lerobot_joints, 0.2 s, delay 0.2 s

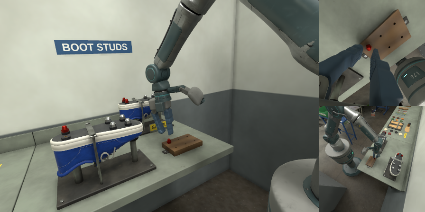R joints 1 35 101 -4 51 -109, 554 -19 76, -13 -5 -99, -92 -36 14, 23. Torso joints 135. Camera 88 420 353, 74 -63 -25, -66 -75 -7
{"j1.pos": 0.6, "j2.pos": 35.4, "j3.pos": 101.1, "j4.pos": -4.0, "j5.pos": 51.0, "j6.pos": -109.0, "grip.pos": 26, "t1.pos": 134.6}

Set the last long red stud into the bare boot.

{"j1.pos": 0.6, "j2.pos": 35.9, "j3.pos": 101.4, "j4.pos": -4.0, "j5.pos": 50.3, "j6.pos": -109.0, "grip.pos": 26, "t1.pos": 134.6}
